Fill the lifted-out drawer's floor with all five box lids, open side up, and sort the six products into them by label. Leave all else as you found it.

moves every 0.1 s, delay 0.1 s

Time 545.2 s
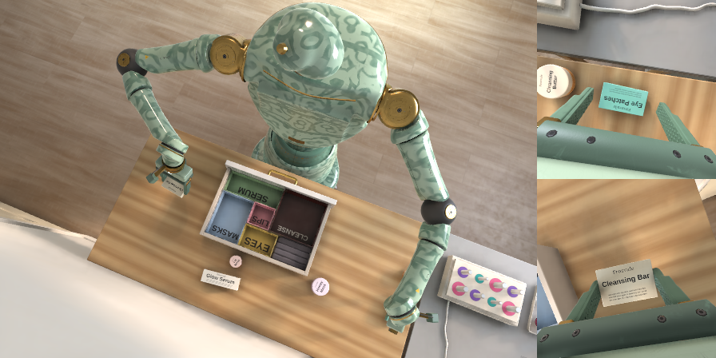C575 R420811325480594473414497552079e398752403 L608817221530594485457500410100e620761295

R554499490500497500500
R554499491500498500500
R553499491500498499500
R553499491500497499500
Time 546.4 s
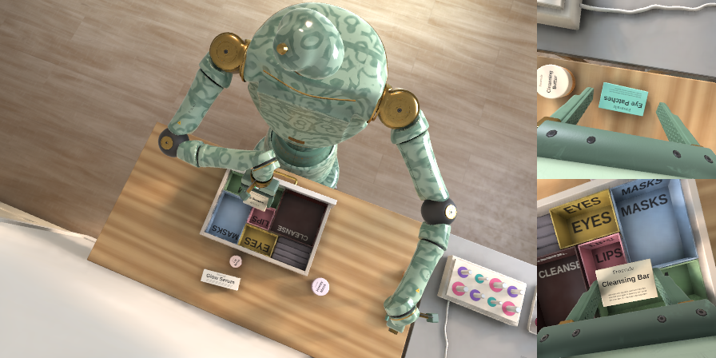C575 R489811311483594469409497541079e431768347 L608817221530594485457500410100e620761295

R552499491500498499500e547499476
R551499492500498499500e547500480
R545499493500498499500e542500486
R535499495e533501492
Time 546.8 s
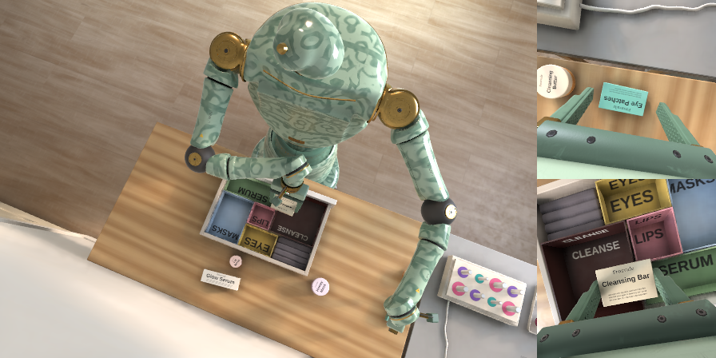C575 R510811307484594469408497539079e452767335 L608817221530594485457500410100e620761295

R519499498
R506499500
hold
hold
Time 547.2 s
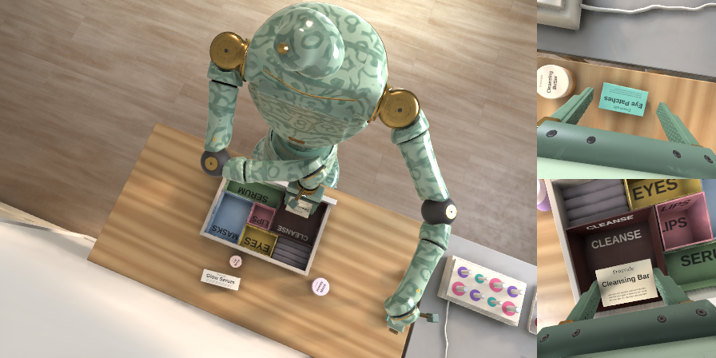C575 R522811305485594469408497538079e461767333 L608817221530594485457500410100e620761295

R499509499499499500500
R497517498
R497521498
R499520499499500500500
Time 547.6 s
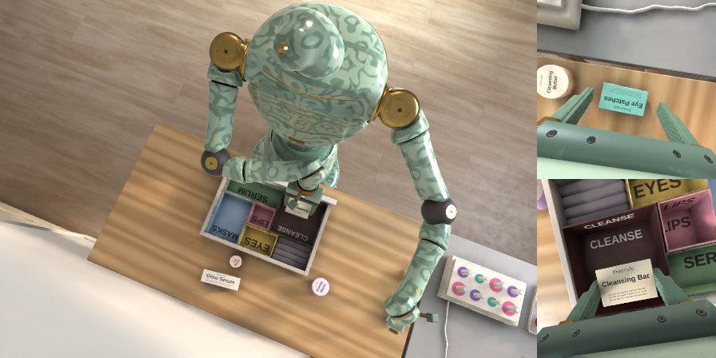C575 R522815304485594468407498537079e460771335 L608817221530594485457500410100e620761295

R500520500
R500520501
R500514501
R500507501
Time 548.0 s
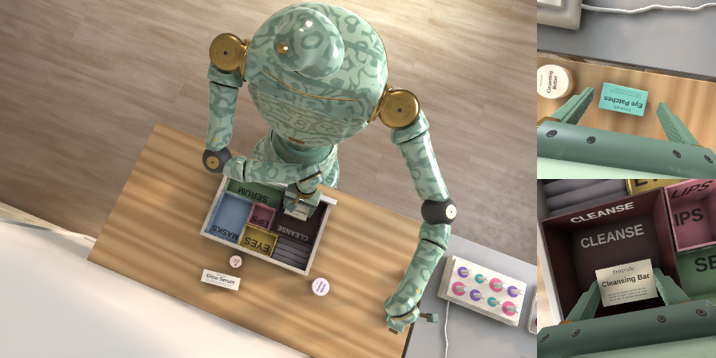C575 R521825304485593468407498537079e460776338 L608817221530594485457500410100e620761295

R500502500
R500501500500500500513
hold
hold
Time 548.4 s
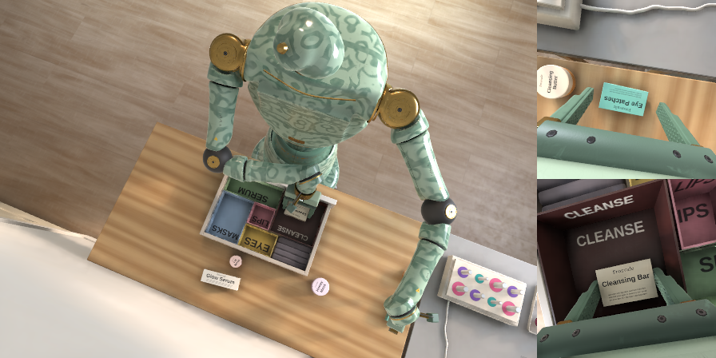C575 R521826304485593468407497537081e461777339 L608817221530594485457500410100e620761295

hold
hold
hold
R500486501 L500512502
R500471501 L500522503499500499500
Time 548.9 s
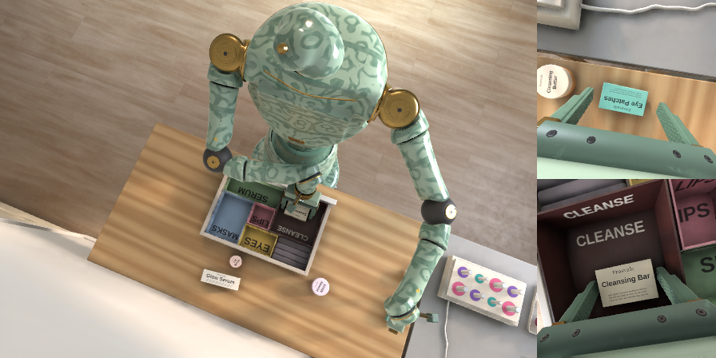C575 R521827304485593468407498537092e461777339 L608817221530594485457500410100e620761295

R499458500e499476486 L500521502
R496452500e497468483 L500513501500500500478
R486452501500501501500e488463485
R474458501501502501500 L500501500
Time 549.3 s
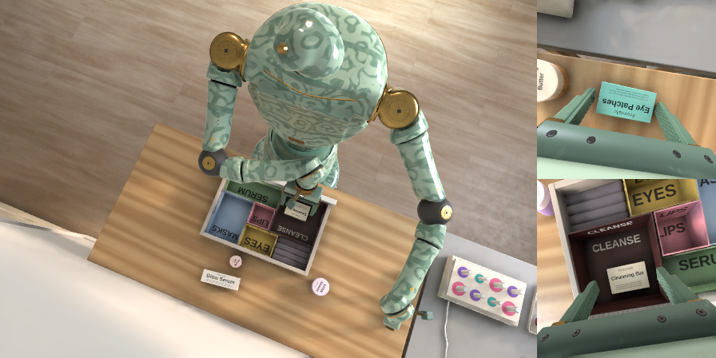C575 R521810304485593467407498537092e459767333 L608825221531594485457500410095e619764296

R462470500501503500500 L500499500
R453483499500504500467
R447492499500504500500e455497518 L500499500500500500497
R446496499501504500500e456504524
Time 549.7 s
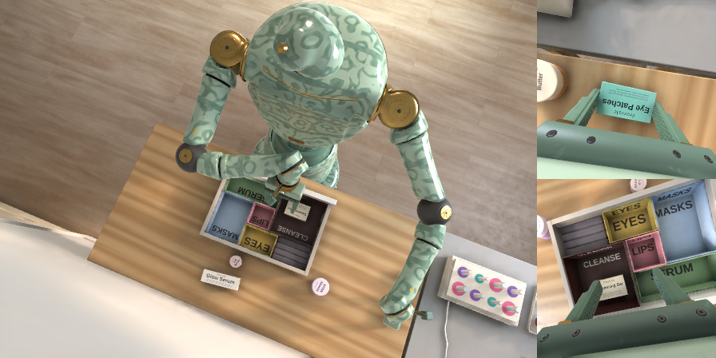C575 R503796304484593468409499542065e445756333 L608826221531594485457500410080e618764295

R445499499501504501500e458505528
R445499499500504501500e460504531
R446498500500504500500e464504533
R447498500500504500500e468504534
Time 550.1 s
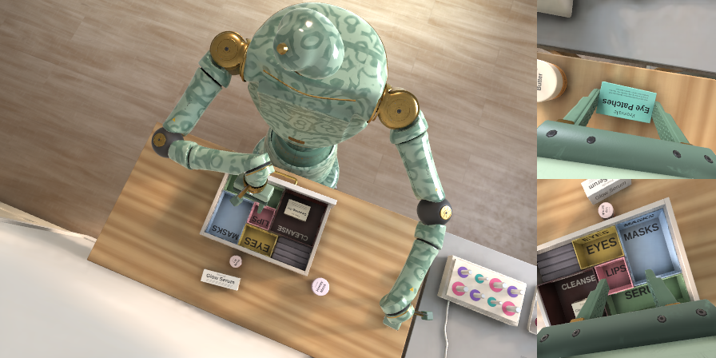C575 R479795304482594470412498547059e427758345 L608826221531594485457500410080e618764295

R446499499500504501500e471504535
R447499499500505501500e475503534
R446499500500505500500e477502535
R447499500500504500500e480501534
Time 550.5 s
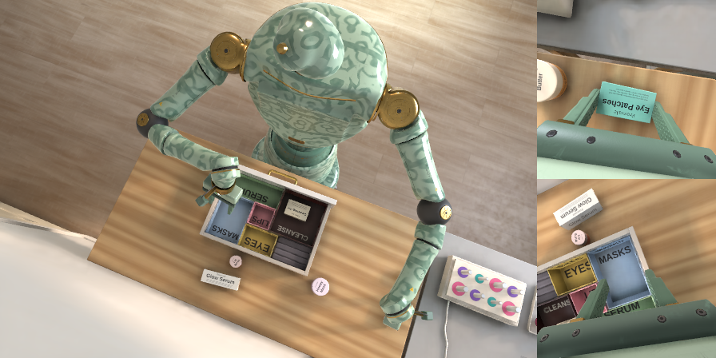C575 R459795304481594471414498552059e413760360 L608826221531594485457500410080e618764295

R446498500500504500500e483499532
R446498500500505501500e486498530
R447499500500504501500
R447498499500504500500
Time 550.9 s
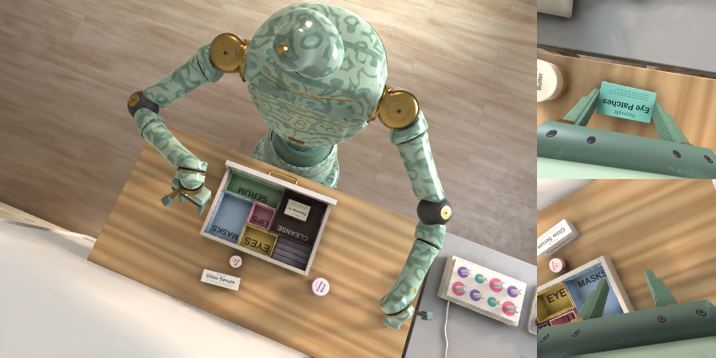C575 R433794304479594473418498557059e406760375 L608826221531594485457500410080e618764295

R447499500500504500500
R447499500499504500500
R447499500499503501500
R448498500500503501500
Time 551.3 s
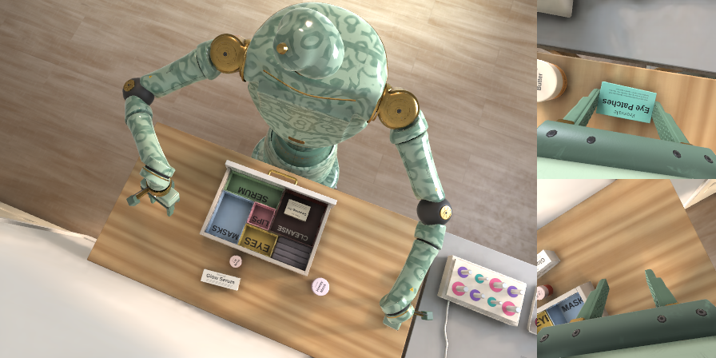C575 R412794304479594475421499562059e402758384 L608826221531594485457500410080e618764295

R456499500500503501500
R465499500
R480499501500501501500
hold
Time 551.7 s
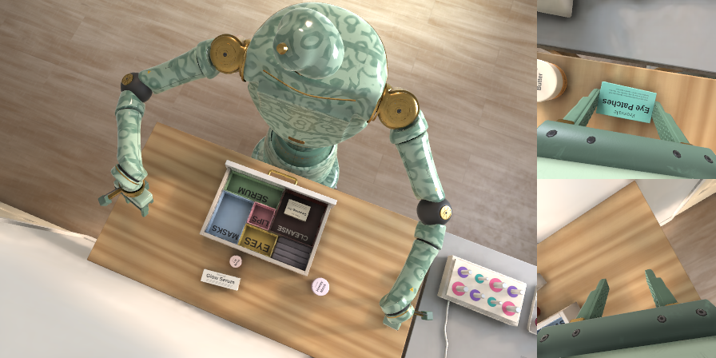C575 R393793305477594476423498564059e400756388 L608826221531594485457500410080e618764295

hold
hold
hold
hold
hold
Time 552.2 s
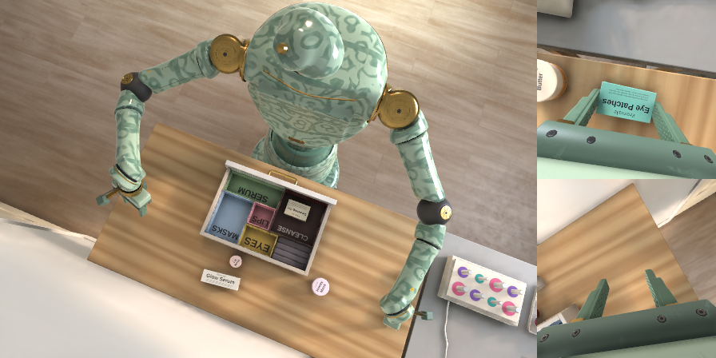C575 R391793305477594476424498565059e400756388 L608826221531594485457500410080e618764295

R501499500
hold
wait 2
L498487502500502500500
L493474504500504500500
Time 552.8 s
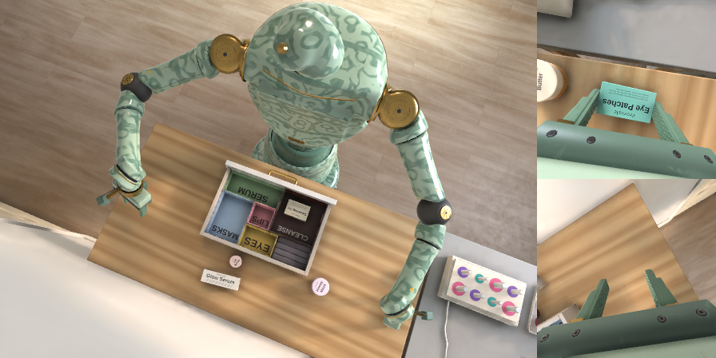C575 R391793305477594476424498565059e400756388 L608826221531594485457500410080e618764295

L482467509500508500500
L470469515500511500500
L461478520500514500500
L456488523500515500500
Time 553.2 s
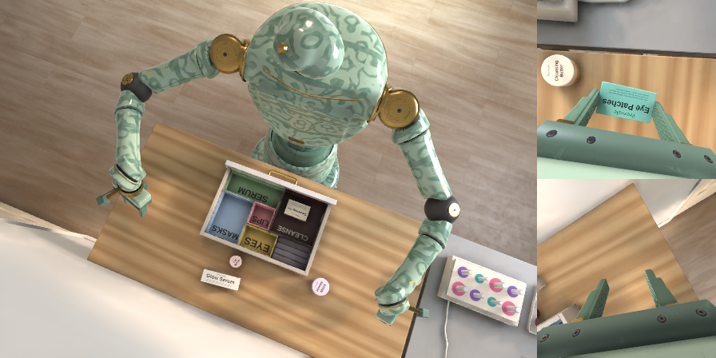C575 R391793305477594476424498565059e400756388 L600813225529594481447500415080e623761296

L453494524501516500500
L453496524501517500500
L451496524501518500500
L452496524500518500500
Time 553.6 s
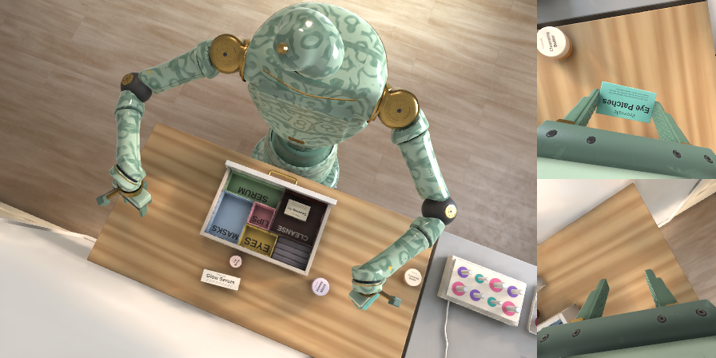C575 R391793305477594476424498565059e400756388 L580810234524594475428500430080e621762296

L454496523500518500500
L455497523501518500500
L456496523501518500500
L455496523500518501500
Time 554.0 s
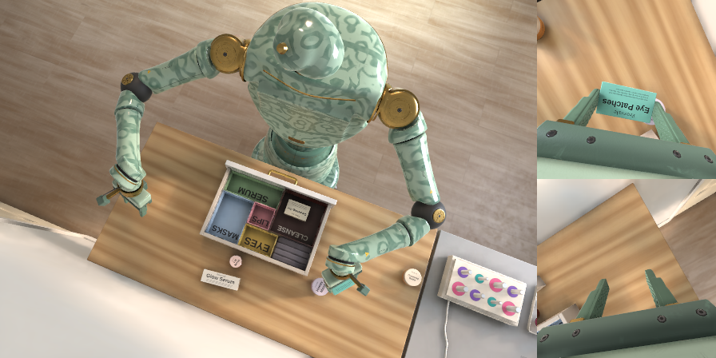C575 R391793305477594476424498565059e400756388 L560808244517594470412501453080e614764294

L455496523500518501500
L456496523500517500500
L454496524500517500500e471507497
L453496524500518500500e469508498
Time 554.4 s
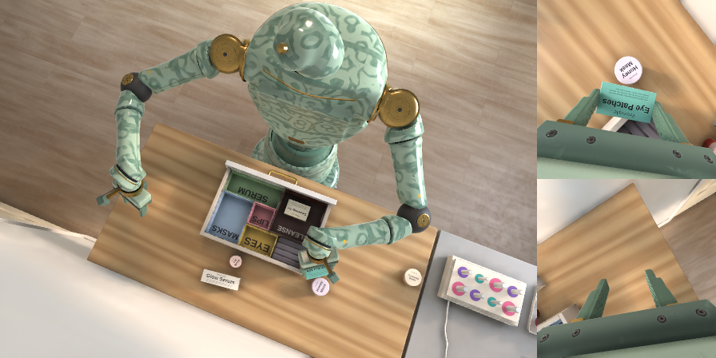C575 R391793305477594476424498565059e400756388 L537807255507594466402501481080e604766291

L454496524500518500500
L454495524500518501500
L453496525500517501500
L453497525500516500500
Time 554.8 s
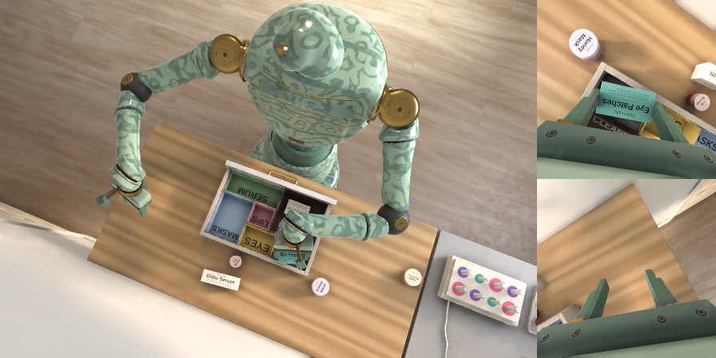C575 R391793305477594476424498565059e400756388 L517805265498594465400501508080e590768290

L453499525500515500500
L456503523500514500500e464507509
L464510520500511501500
L474514514500508501500
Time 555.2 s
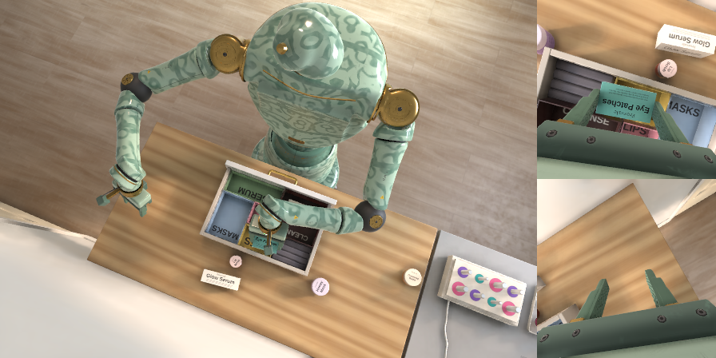C575 R391793305477594476424498565059e400756388 L497806275491594467404501530080e574770292

L486510508500505501500
hold
L501500500
hold
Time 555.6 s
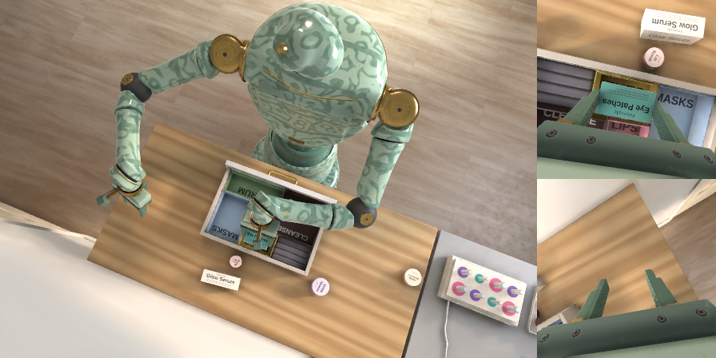C575 R391793305477594476424498565059e400756388 L491810278489594467406501535080e568772295

hold
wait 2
L502499500
hold
hold
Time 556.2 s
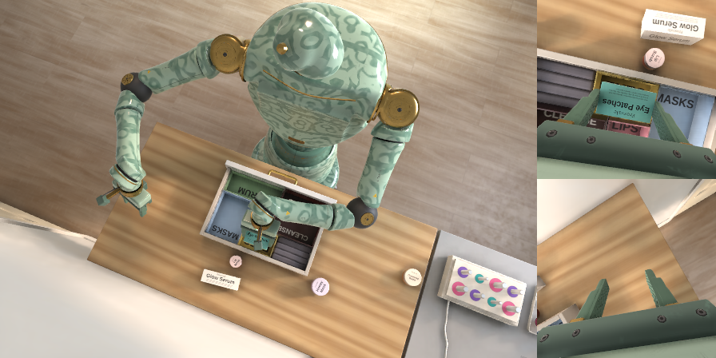C575 R391793305477594476424498565059e400756388 L492810278488594467406501535080e569773295

hold
L500507500
L500515500501500499500
L500518500
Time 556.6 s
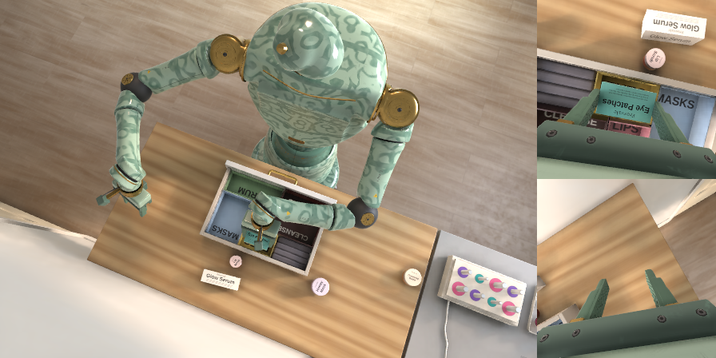C575 R391793305477594476424498565059e400756388 L492810278488594467406501535080e569773295

L500517500
L500516500
L501516501
L501512501
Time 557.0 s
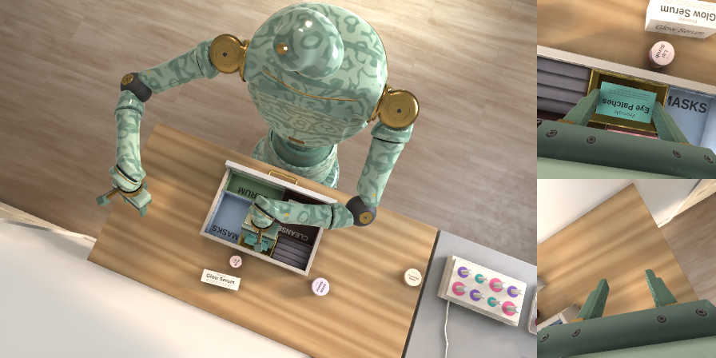C575 R391793305477594476424498565059e400756388 L492818277489594468406501535080e569776297

L500507500
hold
L501500501500500501505
hold
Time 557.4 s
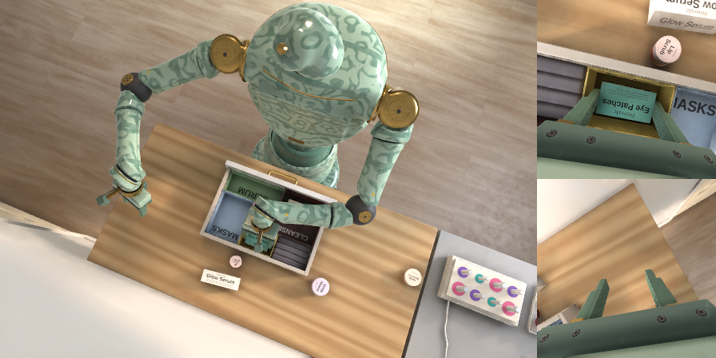C575 R391793305477594476424498565059e400756388 L492823277489594468406501535080e569778298

hold
hold
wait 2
L500487500
L500472500
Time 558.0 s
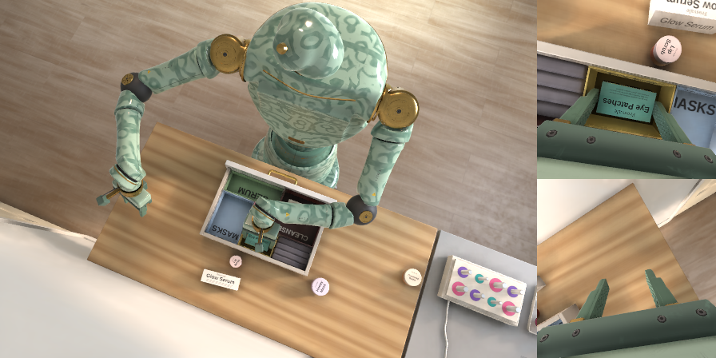C575 R391793305477594476424498565059e400756388 L492823278489594468406501535085e570778298

L504460497499500500500
L510454493499502500500
L521463484498505501500
L532476476496507503490e536496491
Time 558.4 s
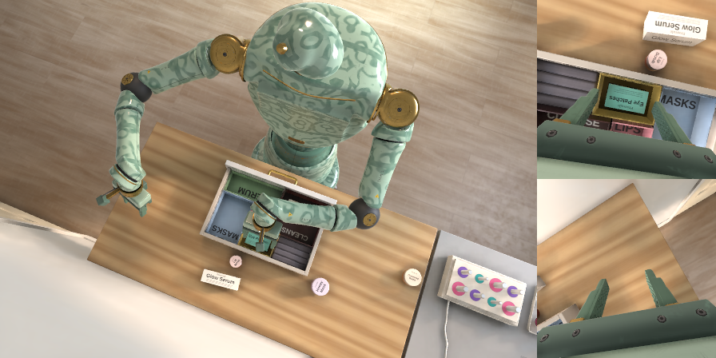C575 R391793305477594476424498565059e400756388 L494807276488594468407501536085e571771294

L538492471495508503500e544506498
L540503469495508503500
L540509469494509503500
L539510470494510503500
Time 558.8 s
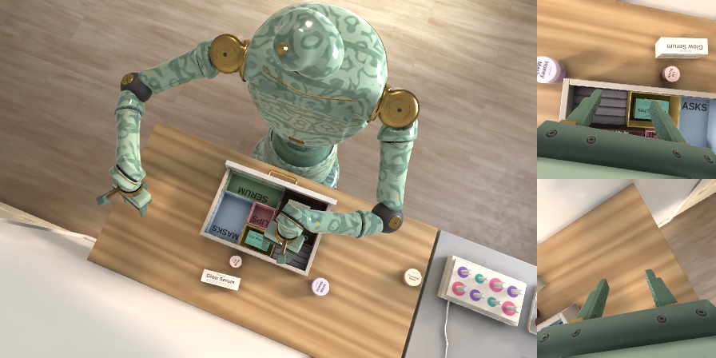C575 R391793305477594476424498565059e400756388 L509802264480591463412499547075e589772292

L540510469494510504500
L541510469494509504500
L541510470494509503500
L539509471495508503500
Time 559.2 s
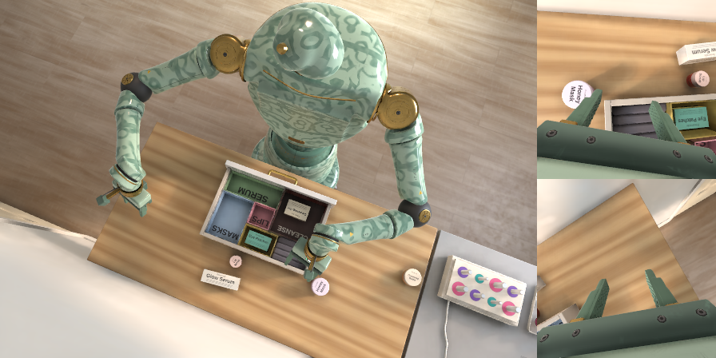C575 R391793305477594476424498565059e400756388 L524806253471587460418499558075e610773297

L534508475496506502500
L527507480497505502500
L515503489
hold
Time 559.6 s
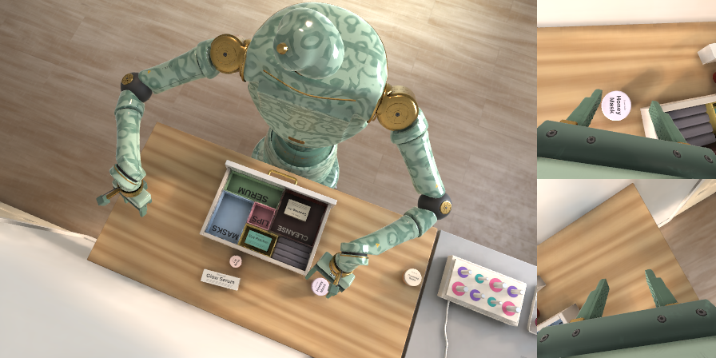C575 R391793305477594476424498565059e400756388 L542810240462582458426501567075e623771302

hold
hold
hold
hold
L500500501
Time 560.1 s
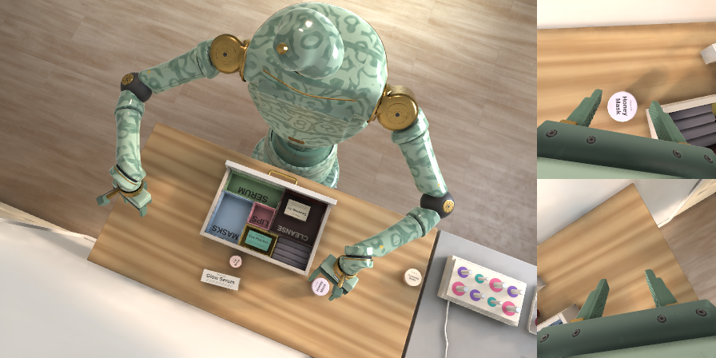C575 R391793305477594476424498565059e400756388 L543810239462582458426501567075e624771302

hold
L500500501
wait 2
L500510500500501500500
L500522499
L500528499
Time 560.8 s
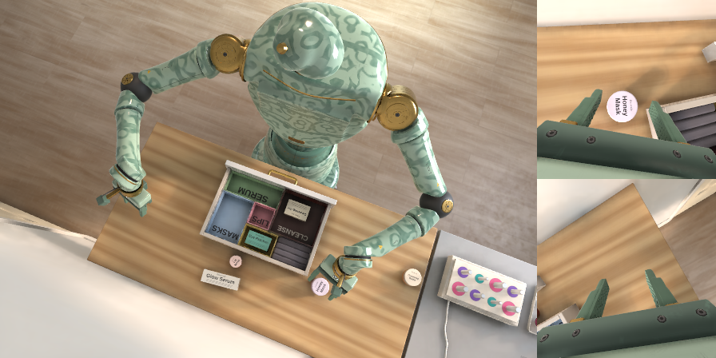C575 R391793305477594476424498565059e400756388 L543814239462582458427501568075e624771302

L501528500499500500500
L501520501
L500511501
L500504501
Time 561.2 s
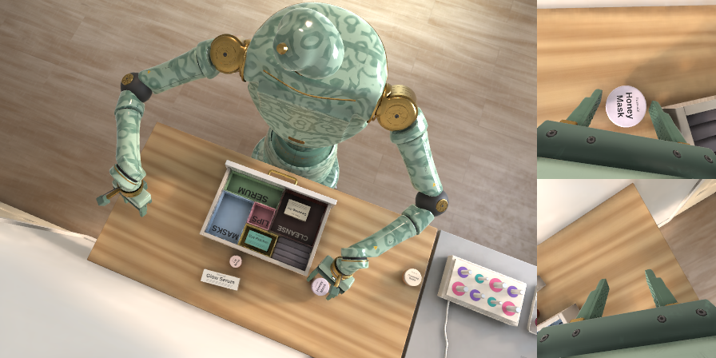C575 R391793305477594476424498565059e400756388 L543823239462582457427501568075e623776305

hold
hold
L501499500500500500477
hold
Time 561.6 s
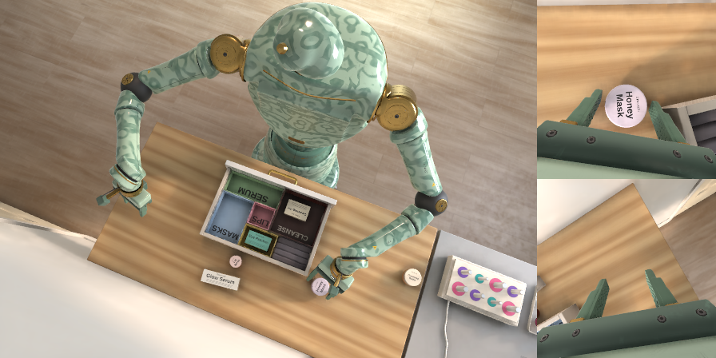C575 R391793305477594476424498565059e400756388 L543825239462582457427501568075e622776305

L500499500
L500499500500500500495
hold
L500499500500500500495
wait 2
L500486501e501498499
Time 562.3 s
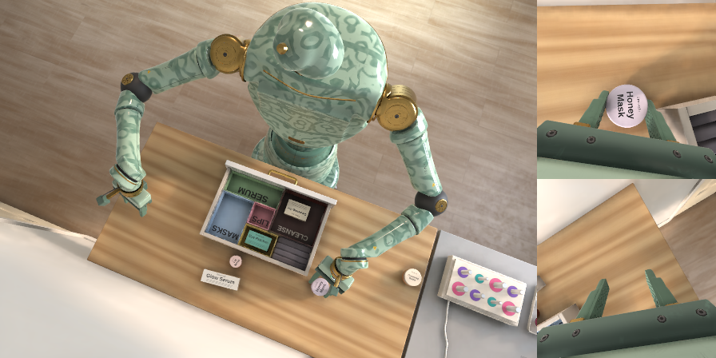C575 R391793305477594476424498565059e400756388 L543825239462582458427501568056e622776305

L500471501e503492496
L499458502e504485492
L497451503500501500500e502482490
L488452510500502500500
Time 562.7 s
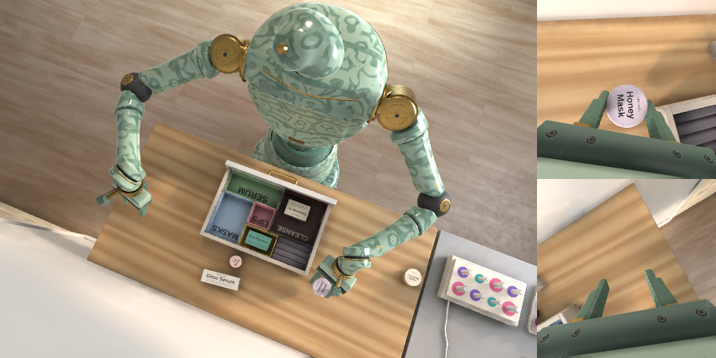C575 R391793305477594476424498565059e400756388 L543814239462582457427501568056e623773303

L477460518500504500500
L467477526500505500500
L461492530500505500500
L458501533500506500500
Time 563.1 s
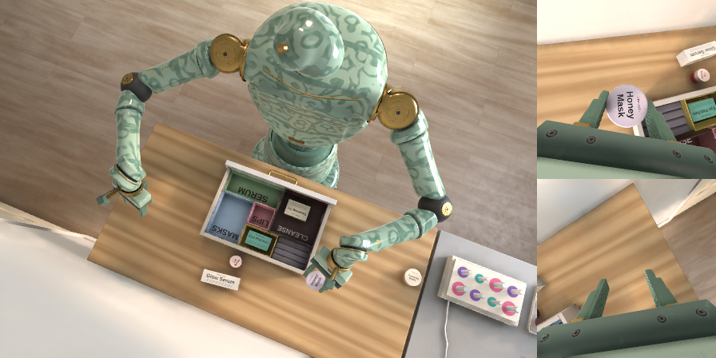C575 R391793305477594476424498565059e400756388 L533798246460582459430501572056e620768298

L458505533501507500500
L458507533501507500500
L458507533500507501500
L459507533500507501500
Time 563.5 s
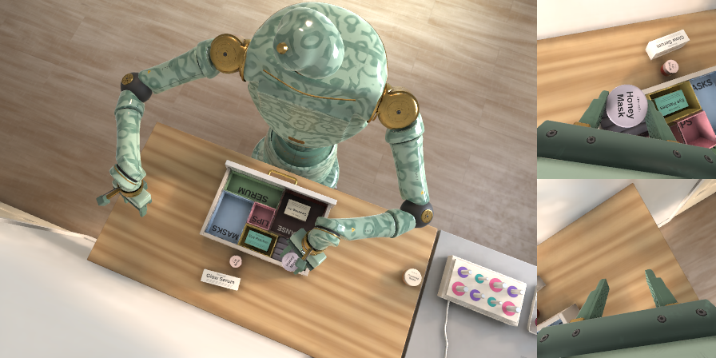C575 R391793305477594476424498565059e400756388 L515800260456582464437501578056e607772295

L459507534500507500500e464514502
L459507533500507500500
L458508533500507500500
L458507533500506501500
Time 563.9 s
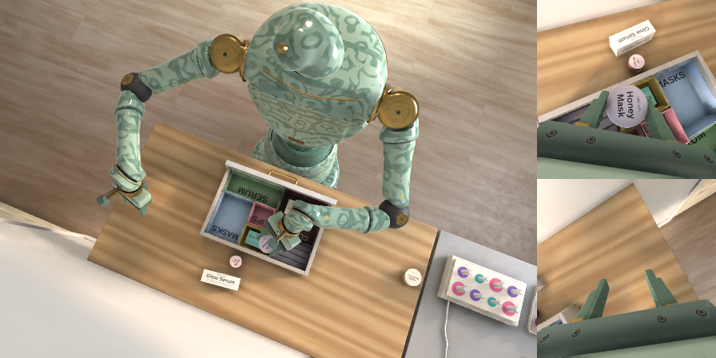C575 R391793305477594476424498565059e400756388 L499803272453582468445501583056e592778296

L459506533500506501500
L459506533500506501500
L460507532500506500500
L466506528500505500500e467505513
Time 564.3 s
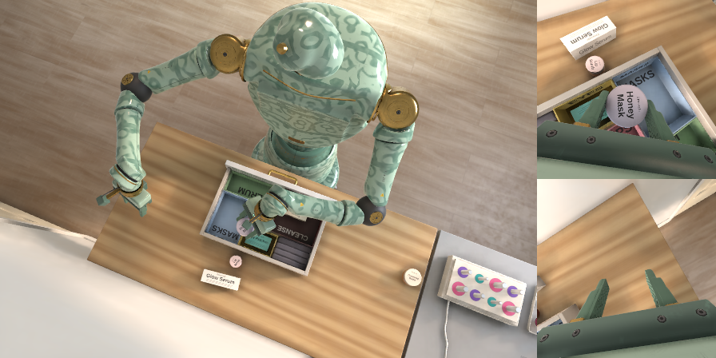C575 R391793305477594476424498565059e400756388 L478807288450582473454501589056e575780299

L473504522
L485502513500502501500
hold
hold
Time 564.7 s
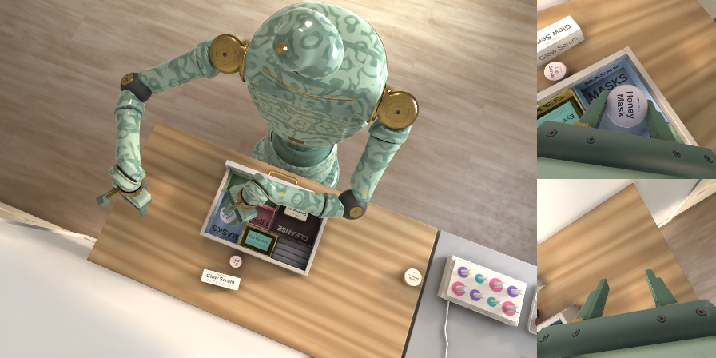C575 R391793305477594476424498565059e400756388 L466810297449582476458501591056e564781303

hold
hold
hold
L500507500500499499500
L500514499
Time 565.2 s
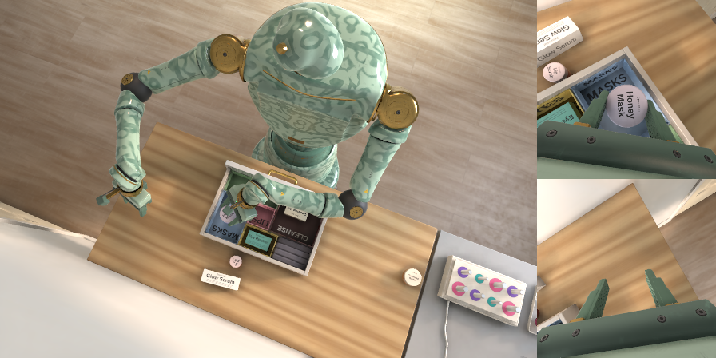C575 R391793305477594476424498565059e400756388 L466810297448582476459500591056e564781303

L500516500
L501517500
L501517500
L501516500
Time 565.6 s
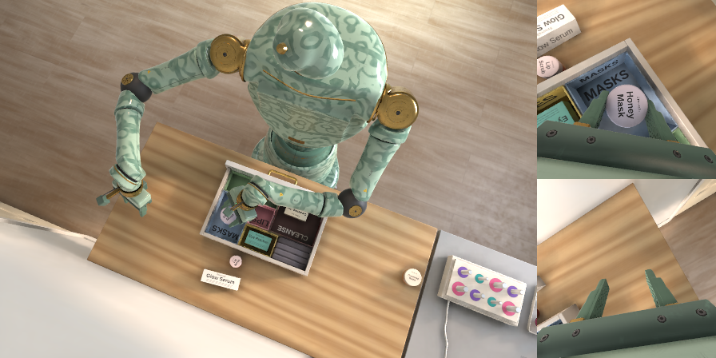C575 R391793305477594476424498565059e400756388 L466817297449583476458501591056e564783305

L501511501
L501506501
L500503500
L500501500500500500513
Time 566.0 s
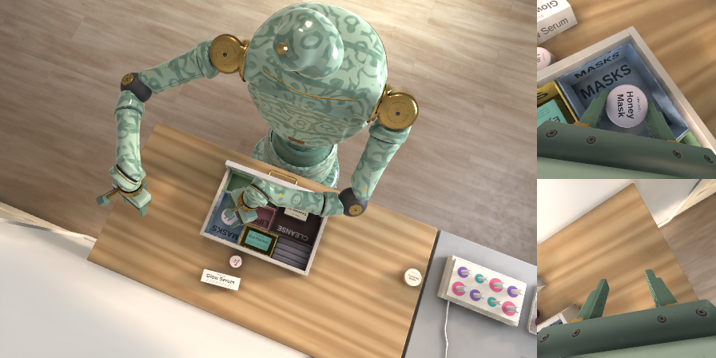C575 R391793305477594476424498565059e400756388 L466822297449583476458501591056e565785306

hold
hold
hold
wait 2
L501486500
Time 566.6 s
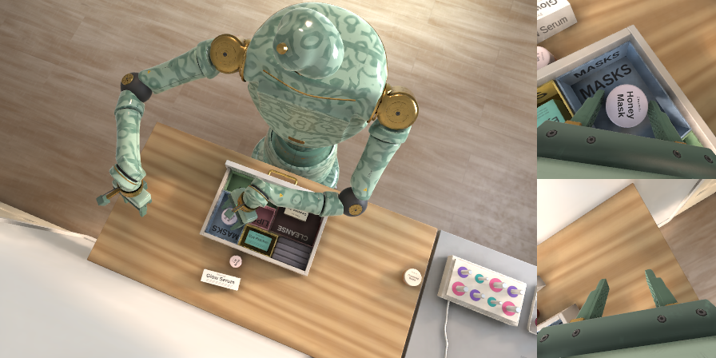C575 R391793305477594476424498565059e400756388 L466822297449583476458501591069e565785306

L502472500
L508461496500498500500
L515458490500495500500e505488488
L526463483500493500500e514491488
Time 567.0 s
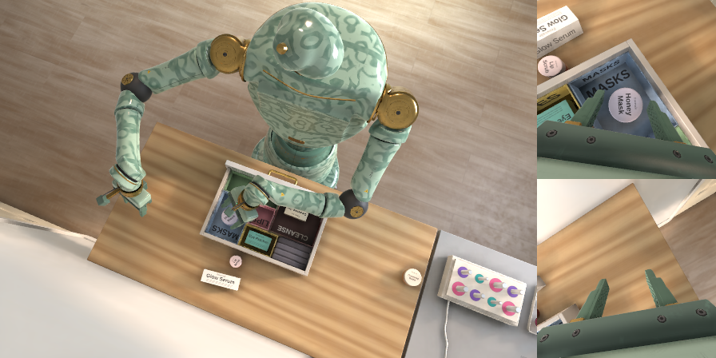C575 R391793305477594476424498565059e400756388 L467815297449583476458501591069e565782303

L535473477500492500506
L541485473500491500500
L544493471500490500500
L545496471500489499500
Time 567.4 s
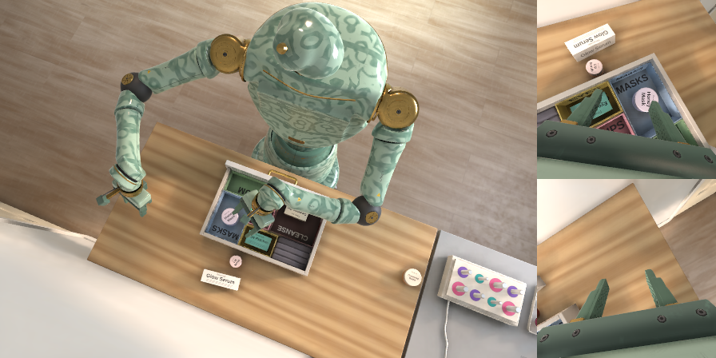C575 R391793305477594476424498565059e400756388 L481800287452582469447500585075e575778297

L545497471500489499500
L545497471500489500500e537498499
L545497471500489500500e537498501
L545497470500488500500e536494501
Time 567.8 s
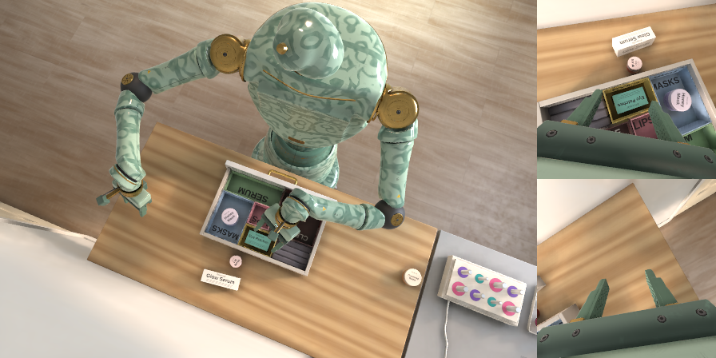C575 R391793305477594476424498565059e400756388 L501798275457582462434500575075e592777295

L545497471500488499500e535492502
L546496471500488499500
L545496471500488500500
L544496472500488500500
